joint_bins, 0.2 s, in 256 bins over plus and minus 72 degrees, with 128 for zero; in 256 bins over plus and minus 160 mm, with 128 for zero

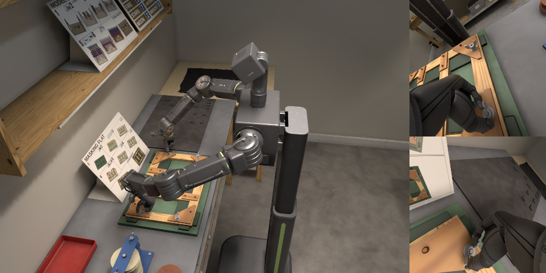R joints 81 35 -118 77 74 -65 129, 549 -243 52, -7 34 -94, 22 -91 -35, 14, tips 7 4 105, 17 32 94, 4 29 64, -8 28 56, -16 29 50. L joints 74 29 -106 64 103 -72 -126, 533 202 53, 32 13 -94, 87 36 34, 12, tips 16 -5 104, 16 -31 95, 4 -29 64, -7 -28 57, -17 -29 51. Torso joints 863. Base. Camera 33 1146 1243, 17 -78 -60, -98 -18 -3

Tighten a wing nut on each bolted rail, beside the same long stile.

128 128 128 128 128 128 128 36 128 128 128 128 128 128 128 128 128 128 128 128 128 128 128 128 128 128 128 128 128 127 0 126 128 127 128 128 127 128 128 128 128 128 128 128 128 128 128 128 128 128
